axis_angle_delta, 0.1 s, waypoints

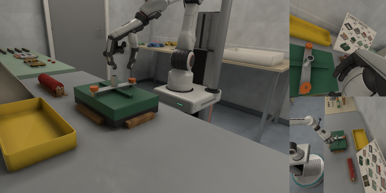R 513 16 972, 2 -2 -100, 84 -54 2, 42, tips 22 35 176, 33 98 178, 8 98 178, -14 57 94, -30 56 85. Camera 1016 686 1145, -65 -67 -35, -73 68 4

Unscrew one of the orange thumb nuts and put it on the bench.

position: -0.4 4.8 0.7; rotation: 0.49 0.37 -0.79 1.8; gripper: 4.2; thumb: 0.0 -0.1 0.0; index: 0.0 0.1 0.0; middle: 0.0 0.0 0.0; ring: 0.0 0.0 -0.1; little: 0.0 0.0 0.0
